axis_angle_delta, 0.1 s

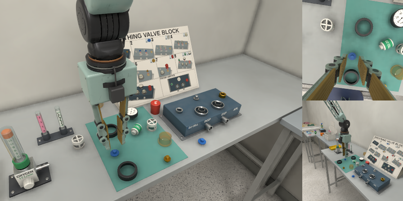R 786 13 70, 0 0 -100, 0 -100 0, 34. Base. Camera 367 147 512, 70 -43 -57, -50 -86 4

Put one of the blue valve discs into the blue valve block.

position: 0.0 0.0 -0.5
base: 0.0 0.0 0.0
